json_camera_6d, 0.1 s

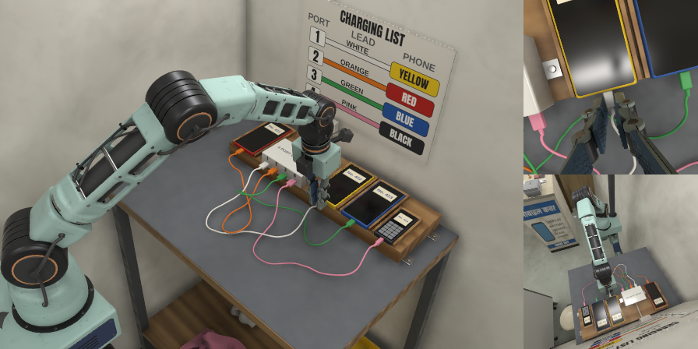R 136 59 1371, 10 68 72, 71 46 -53, 11. Base. Camera 1843, 2 -76 -65
{"arm": {"position": [0.136, 0.059, 1.371], "rotation": [0.700, -0.563, 0.439, 0.707, 0.464, -0.533], "gripper": 0.011}, "base": [0.000, 0.000, 0.000]}

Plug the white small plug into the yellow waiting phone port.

{"arm": {"position": [0.139, 0.058, 1.373], "rotation": [0.698, -0.576, 0.425, 0.707, 0.463, -0.534], "gripper": 0.006}, "base": [0.000, 0.000, 0.000]}
